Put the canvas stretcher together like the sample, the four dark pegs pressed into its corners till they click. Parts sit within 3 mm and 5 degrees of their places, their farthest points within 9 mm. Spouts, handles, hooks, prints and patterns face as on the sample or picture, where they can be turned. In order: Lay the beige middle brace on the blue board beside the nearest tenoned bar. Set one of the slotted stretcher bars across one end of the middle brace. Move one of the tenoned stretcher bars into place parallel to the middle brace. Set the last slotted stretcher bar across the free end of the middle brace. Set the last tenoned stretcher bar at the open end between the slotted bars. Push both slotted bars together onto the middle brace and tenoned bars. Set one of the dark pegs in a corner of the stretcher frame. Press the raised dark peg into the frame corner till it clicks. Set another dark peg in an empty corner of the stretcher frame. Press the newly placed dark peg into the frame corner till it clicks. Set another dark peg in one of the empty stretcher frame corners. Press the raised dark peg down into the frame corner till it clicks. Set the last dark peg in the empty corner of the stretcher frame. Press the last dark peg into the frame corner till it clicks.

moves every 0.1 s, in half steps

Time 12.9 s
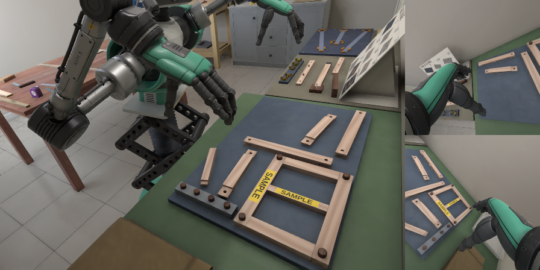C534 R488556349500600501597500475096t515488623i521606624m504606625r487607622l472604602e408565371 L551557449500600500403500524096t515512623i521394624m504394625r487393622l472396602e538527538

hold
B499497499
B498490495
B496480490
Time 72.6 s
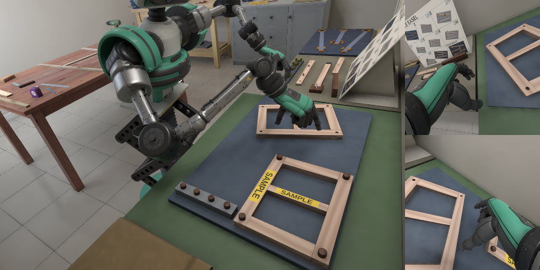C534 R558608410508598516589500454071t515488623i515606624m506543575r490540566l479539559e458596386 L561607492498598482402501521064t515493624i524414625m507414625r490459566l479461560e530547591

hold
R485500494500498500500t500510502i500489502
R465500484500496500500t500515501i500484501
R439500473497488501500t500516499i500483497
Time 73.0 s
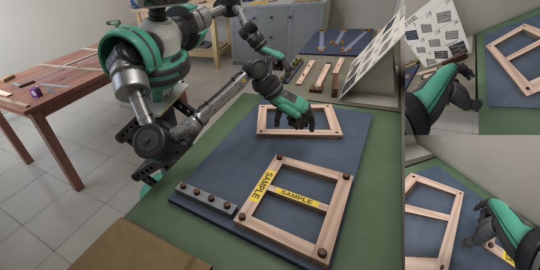C534 R553608408508598516590500456054t515499624i515593625m506543574r490540566l479539559e454596385 L561607492498598482402501521064t515493624i524414625m507414625r490459566l479461560e530547591

R418500461496480502500t500512493i500487490
R404500455496476502500t500511486i500488483
R398500452496474502500t501510485i501490487
R399500454494474503500t501510488i501490492
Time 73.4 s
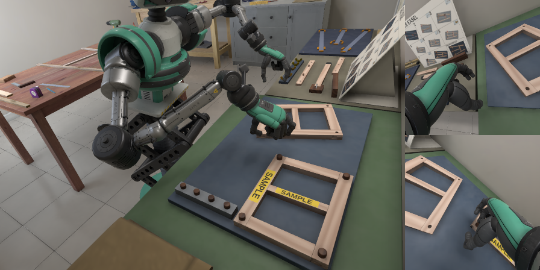C534 R533609398505599513596499472031t516514610i516577609m506543574r490540566l479539559e432590377 L561607492498598482402501521064t515493624i524414625m507414625r490459566l479461560e530547591

R403498456494474503500t501512494i501490498
R419498464496476502500t501510498i501494500e395402485
R438498475497480501500t501504500i501495500e425442502
R448500478497484501500i500498500e448510521
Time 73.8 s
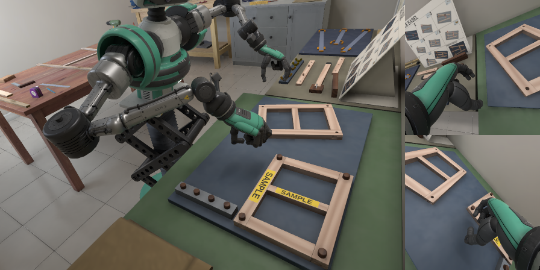C534 R518609391503599510599499487017t517524607i517568608m506543574r490540566l479539559e411573374 L561607492498598482402501521064t515493624i524414625m507414625r490459566l479461560e530547591

R444502476496484502500t500499500e454554535 L500502500
R426500464496480502500t500502500
R406500454495476501500t499501499i500498499
R394502451495474501500t500504498i501495498m500500498r500501498l500500498
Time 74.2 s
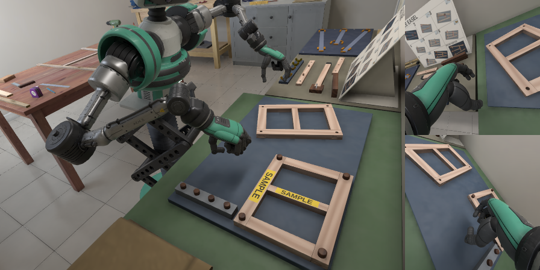C534 R501609382502600507600498502015t517525606i517567607m506543574r490540566l479539559e400587384 L561607492498598482402501521064t515493624i524414625m507414625r490459566l479461560e530547591

R392502450494472503500t500501500i500499500m499500500r500501500l500501500
R395502450494472503500i500502501r500500501l500500501
R397504451495472501500t500500501m500500501l500500501
R402514454495474501500
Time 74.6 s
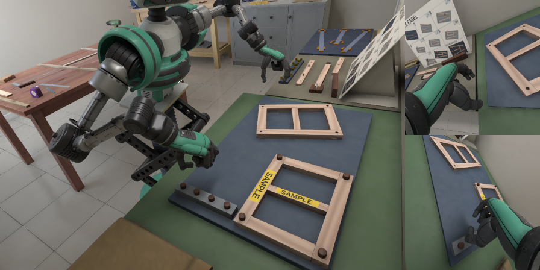C534 R480610372501600502598498521014t517526607i518567608m506543574r490540566l479539560e390595397 L561607492498598482402501521064t515493624i524414625m507414625r490459566l479461560e530547591

R415528459496476502500
R445538475497484501500
R477538489499490502500
R495526497
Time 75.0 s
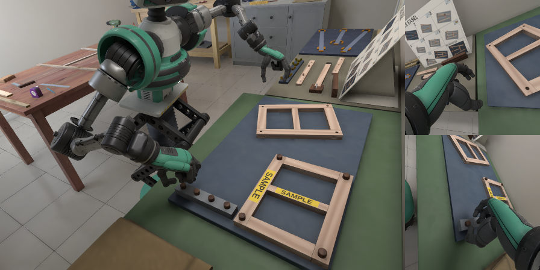C534 R470617367501600500595499532014t517526607i517568608m506543574r490540566l479539560e387598403 L561607492498598482402501521064t515493624i524414625m507414625r490459566l479461560e530547591

hold
hold
hold
R500504500
R500512500
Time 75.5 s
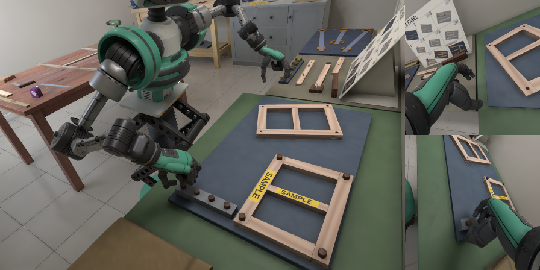C534 R470617367500600500595500532014t517526607i517568608m506543574r490540566l479539560e387598403 L561607492498598482402501521064t515493624i524414625m507414625r490459566l479461560e530547591

R500518500
R500518500
R501514498
R500510500
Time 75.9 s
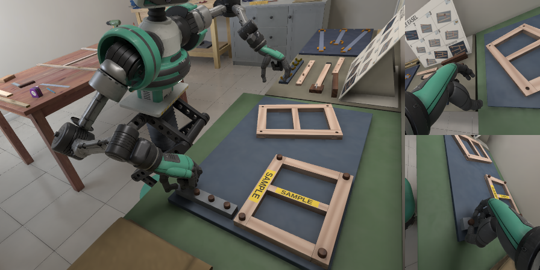C534 R470621367500600500595500531014t517526607i517568608m506543574r490540566l479539560e387599404 L561607492498598482402501521064t515493624i524414625m507414625r490459566l479461560e530547591

hold
hold
R500500500
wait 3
Rt500505500i500495500
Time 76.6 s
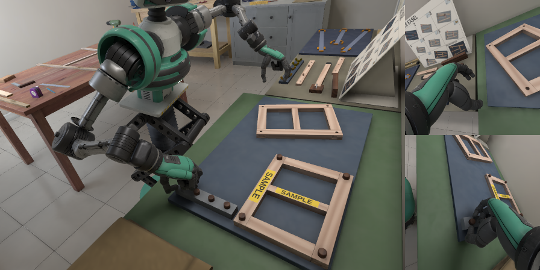C534 R470622367500600500595500532014t517526607i517568608m506543574r490540566l479539560e387599405 L561607492498598482402501521064t515493624i524414625m507414625r490459566l479461560e530547591

hold
Rt501504500i501495500
Rt501502500i501495500
Ri501495500
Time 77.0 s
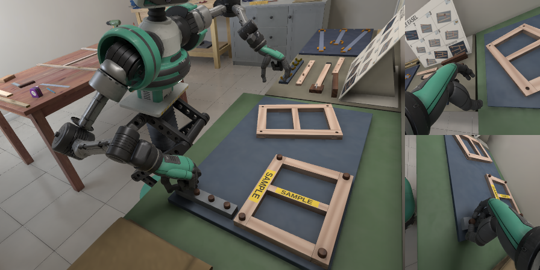C534 R470622367500600500595500532007t518531607i518562608m506543574r490540566l479539560e387599405 L561607492498598482402501521064t515493624i524414625m507414625r490459566l479461560e530547591

Rt500502500i500495500
Rt500503500i500495500
Rt500501499i500498499r500500499
Rt500503497i501496497m500500497r500500497l500500498
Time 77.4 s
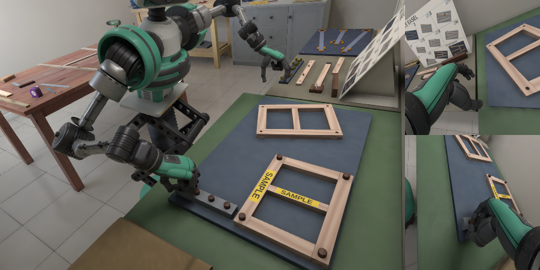C534 R470622367500600500595500532004t518532607i518559609m506543574r490540566l479539560e387599405 L561607492498598482402501521064t515493624i524414625m507414625r490459566l479461560e530547591

R500500500t501506496i502494495l501500497
R500494500i501494496m500500497r500500497
R500484500t500506497i501492496m500500497r500500497l501501497
R500472500t500506498m500500497r500500497
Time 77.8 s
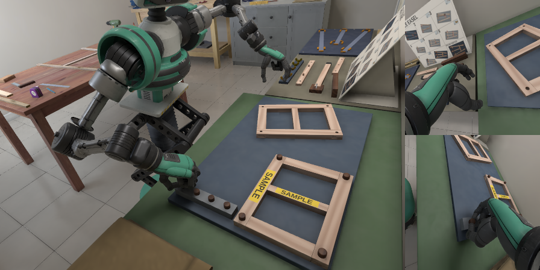C534 R470620367500600500595500532003t518533606i518559608m506543570r490540562l479540556e387599404 L561607492498598482402501521064t515493624i524414625m507414625r490459566l479461560e530547591

R500462500m500500497r500500497l500500498
R503458502m500500497r500500497l500500498
R506460506
R525466521m500500497r500501497l500501498
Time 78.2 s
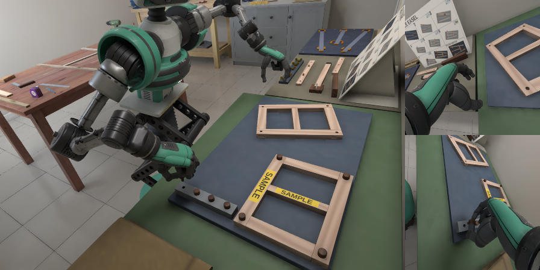C534 R471612368500600500595500531003t518533606i518559608m507544567r491540559l479540553e388597401 L561607492498598482402501521064t515493624i524414625m507414625r490459566l479461560e530547591

R551478544e507486476
R574490564m500500497l500501498
R584498575m500501498r499501499
R586498579
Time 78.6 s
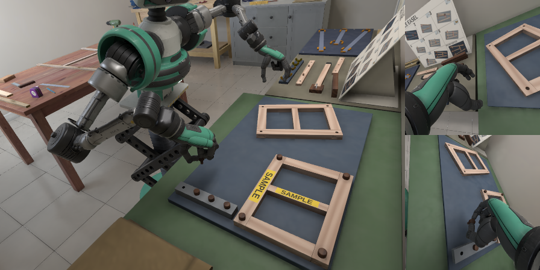C534 R484610379500600500595500532003t518533606i518559608m507544564r490541557l478541552e391594395 L561607492498598482402501521064t515493624i524414625m507414625r490459566l479461560e530547591

R589500578
R589500578m500501499r500501499l500501499
R589500578
R576498568500500496500
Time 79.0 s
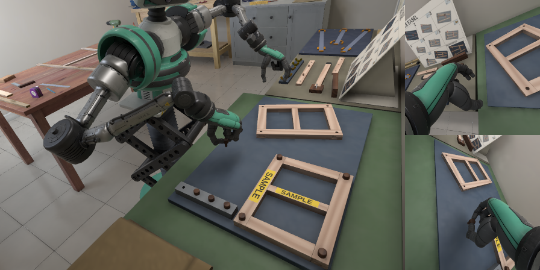C534 R504609397499600500595501532004t518533606i518559608m506545562r490542556l478542551e401584382 L561607492498598482402502521064t515493624i524414625m507414625r490459566l479461560e530547591

R554498546
R536500530
R529500526501500498500
R528500523
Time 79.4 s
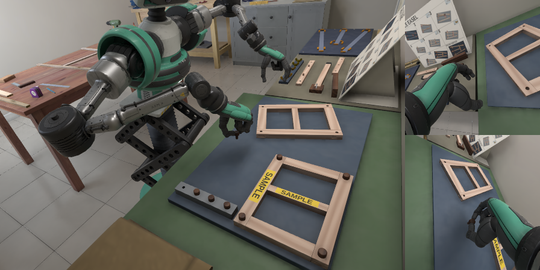C534 R512609405500600500595500532004t518533606i518559608m506545562r490542556l478542551e408572374 L561607492498598482402502521064t515493624i524414625m507414625r490459566l479461560e530547591

R529500522
R538500527501502498500
R557500545e581600508
R571502561
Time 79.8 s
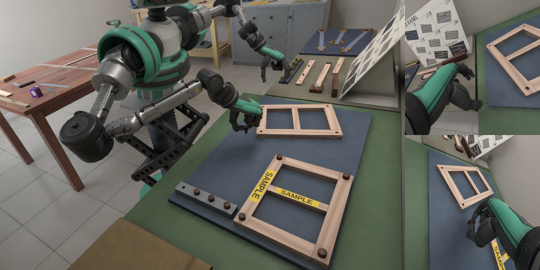C534 R521609412500600500595500532004t518533606i518559608m506545562r490542556l478542551e419577373 L561607492498598482402502521064t515493624i524414625m507414625r490459566l479461560e530547591

R577508566
R568518561
R544528540
R516532516
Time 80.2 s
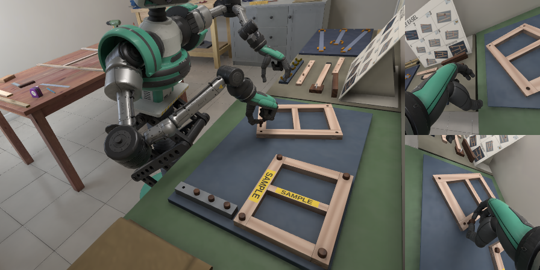C534 R533614423500600500595500532004t518533606i518559608m506545562r490542556l478542551e438592378 L561607493498598482402501521064t515493624i524414625m507414625r490459566l479461560e530547591

R501522503
hold
hold
R500500500
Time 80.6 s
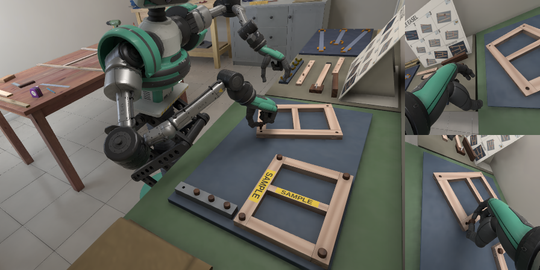C534 R533616423501600500595499532004t518533606i518559608m506545562r490542556l478542551e438593379 L561607492498598482402501521064t515493624i524414625m507414625r490459566l479461560e530547591

R501502498
R501504498
R500508500
R500510500
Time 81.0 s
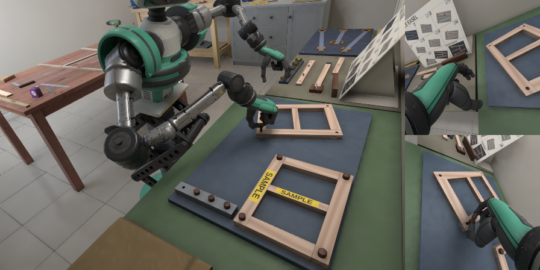C534 R533617423501600500595499532004t518533606i518559608m506545562r490542556l478542551e437593379 L561607492498598482402501521064t515493624i524414625m507414625r490459566l479461560e530547591

R500510500
R500508500
hold
hold
R500500500
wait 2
